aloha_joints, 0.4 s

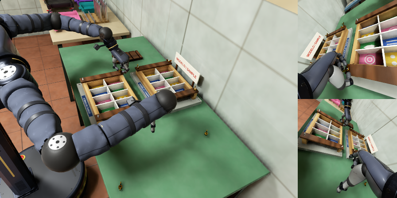R joints 103 88 -98 89 121 -74 -57, 459 -475 173, 0 0 -100, 58 82 0, 72, tips 15 -12 123, 15 106 124, 6 44 75, -10 40 66, -22 39 60. L joints 78 22 -83 82 83 -54 -7, 579 -31 75, 0 0 -100, -41 91 0, 12, tips 17 -28 107, 17 -67 108, 6 -44 75, -10 -40 66, -21 -39 60. Torso joints 656. Base. Camera 68 -884 801, 48 55 -68, 80 -60 9
[1.356, 0.381, -1.453, 1.439, 1.445, -0.936, -0.127, 0.13, 0.017, -0.028, 0.107, 0.017, -0.067, 0.108, 0.006, -0.044, 0.075, -0.010, -0.040, 0.066, -0.021, -0.039, 0.060, 1.792, 1.534, -1.702, 1.552, 2.107, -1.283, -0.992, 0.75, 0.015, -0.012, 0.123, 0.015, 0.106, 0.124, 0.006, 0.044, 0.075, -0.010, 0.040, 0.066, -0.022, 0.039, 0.060, 0.656, 0.000, 0.000, 0.000]

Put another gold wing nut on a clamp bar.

[1.435, 0.479, -1.441, 1.558, 1.497, -0.988, -0.074, 0.13, 0.017, -0.028, 0.106, 0.017, -0.066, 0.108, 0.007, -0.043, 0.075, -0.010, -0.040, 0.066, -0.021, -0.039, 0.060, 1.772, 1.696, -1.711, 1.695, 2.021, -1.180, -0.846, 0.49, 0.015, 0.005, 0.122, 0.015, 0.087, 0.120, 0.006, 0.044, 0.075, -0.010, 0.040, 0.066, -0.021, 0.039, 0.060, 0.654, 0.000, 0.000, 0.000]
